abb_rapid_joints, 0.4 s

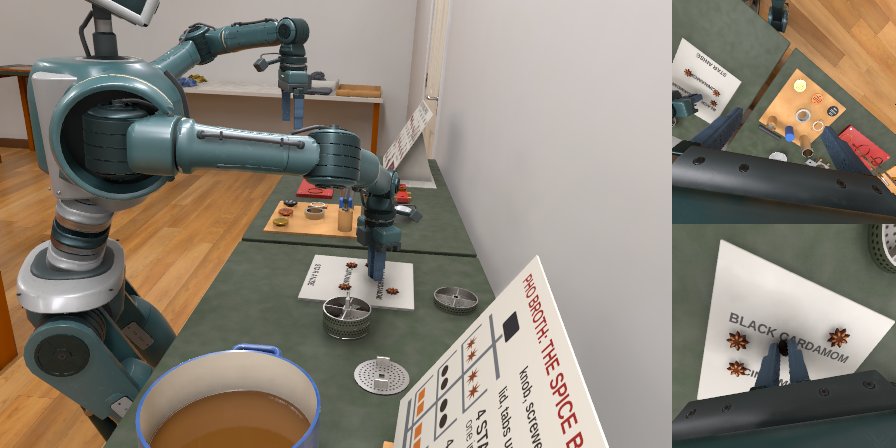R joints 87 13 -112 67 -84 68 44, 540 -74 22, 0 0 -100, 16 -99 1, 13. L joints 122 52 -103 105 112 -98 52, 424 240 310, 0 0 -100, 0 100 0, 110. Torso joints 390. Base. Camera 100 -1020 531, 32 88 -36, 95 -32 4
T_ROB_R: MoveAbsJ [86.7,13.4,-111.8,66.8,-84.1,68.2,43.8], vmax, fine, tool0;
T_ROB_R: g_MoveTo 12.7;
T_ROB_L: MoveAbsJ [122.2,52.1,-102.9,104.7,112.1,-97.5,51.8], vmax, fine, tool0;
T_ROB_L: g_MoveTo 110.0;
Set_torso [390.5];
Set_base [0.0,0.0,0.0];

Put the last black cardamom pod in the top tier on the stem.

T_ROB_R: MoveAbsJ [90.8,17.2,-110.7,72.7,-83.0,70.7,47.5], vmax, fine, tool0;
T_ROB_R: g_MoveTo 9.6;
